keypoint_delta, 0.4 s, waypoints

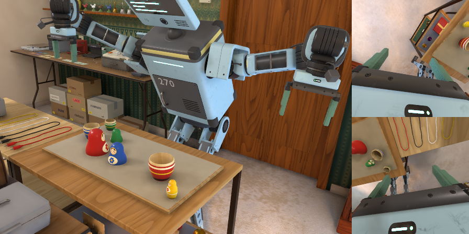R -455 243 1309, 0 100 0, -80 0 61, 110. L 372 296 822, -13 99 -3, -95 -12 28, 110. Base. Camera 551, 1 35 94, 100 -3 0

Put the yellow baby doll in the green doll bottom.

R500500500 L523554488480487485485508522 B500500500
